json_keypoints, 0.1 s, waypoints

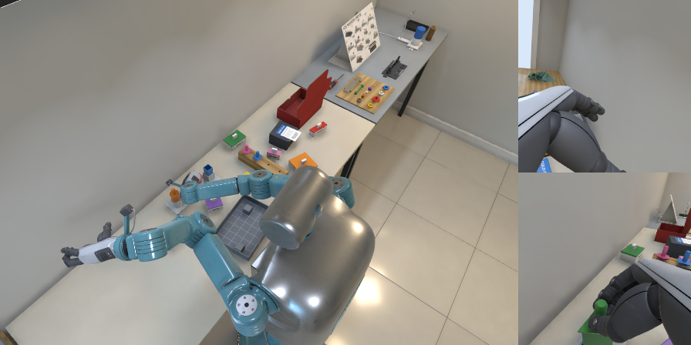R 671 -94 121, 59 6 -80, 14 -99 4, 7, tips 16 36 124, 22 58 125, 4 58 124. L 477 379 543, 84 -14 -53, -17 -99 0, 96, tips 15 12 123, 21 -106 124, 4 -106 125. Base. Camera -112 453 1381, 35 -50 -79, -79 -61 3
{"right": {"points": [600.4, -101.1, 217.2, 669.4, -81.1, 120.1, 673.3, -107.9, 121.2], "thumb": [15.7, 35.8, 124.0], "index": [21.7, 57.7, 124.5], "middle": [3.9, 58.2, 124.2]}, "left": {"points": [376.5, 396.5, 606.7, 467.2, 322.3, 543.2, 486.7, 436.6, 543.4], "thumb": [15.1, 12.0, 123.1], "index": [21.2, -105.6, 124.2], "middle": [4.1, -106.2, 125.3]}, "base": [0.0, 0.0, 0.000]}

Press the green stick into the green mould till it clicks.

{"right": {"points": [600.3, -102.5, 238.3, 669.7, -85.6, 141.4, 672.5, -105.4, 142.0], "thumb": [14.7, 47.3, 120.1], "index": [20.6, 52.2, 123.0], "middle": [4.1, 53.7, 122.9]}, "left": {"points": [377.3, 396.1, 606.7, 467.9, 322.3, 542.7, 487.4, 436.6, 543.4]}, "base": [-0.1, -0.5, 0.000]}
